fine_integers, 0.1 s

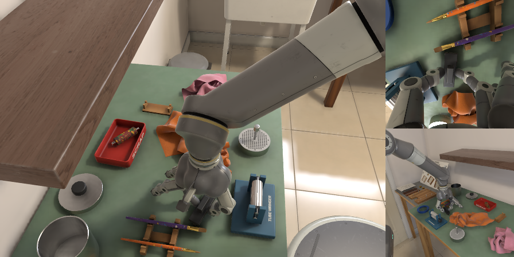R 531 266 30, 0 0 -100, 100 1 0, 21, tips 0 -23 175, 30 117 164, 0 21 178, -30 116 165. Camera 357 585 677, 36 -58 -73, -86 -51 -2
53059,26639,2997,-22066,-22344,28,2142,0,-2323,17521,3034,11656,16358,0,2149,17780,-3034,11552,16490

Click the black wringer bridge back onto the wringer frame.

52851,26492,5180,-21970,-22444,13,657,0,-304,16745,3034,10861,16906,0,-993,16278,-3034,10907,16921
